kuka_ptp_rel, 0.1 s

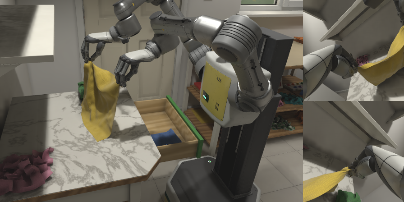R joints 143 56 -121 99 -102 58 -93, 677 -150 1050, 39 -9 -92, 89 -20 40, 0, tips 17 41 135, 24 54 136, 7 53 135, -11 52 132. L joints 132 54 -93 111 -107 86 -82, 578 74 1039, 38 9 -92, -89 -23 -39, 0, tips 18 -47 132, 26 -61 135, 6 -57 133, -11 -56 131. Torso joints 477. Base. Camera 779 946 1457, -30 -82 -49, -95 32 5

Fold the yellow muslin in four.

R: PTP_REL {A1 0.32, A2 0.84, A3 0.44, A4 0.34, A5 -0.07, A6 -0.91, A7 -1.34}
L: PTP_REL {A1 1.13, A2 -0.60, A3 0.49, A4 0.43, A5 1.18, A6 1.95, A7 1.41}
